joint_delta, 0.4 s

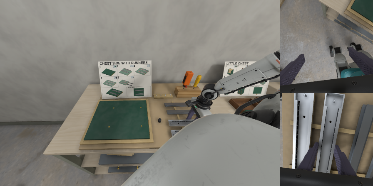R joints 12 119 -67 123 -90 32 -40, 187 -509 826, 0 0 -100, 79 -61 0, 45. L joints 120 58 -84 120 -60 108 -112, 330 240 1146, 0 0 -100, 0 -100 0, 128. Torso joints 385. Base. Head -39 41. Camera 136 -53 1361, 59 -47 -66, -63 -78 0

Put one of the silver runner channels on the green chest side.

R513524514511537520477490 L500501500501500500499500 B500500500
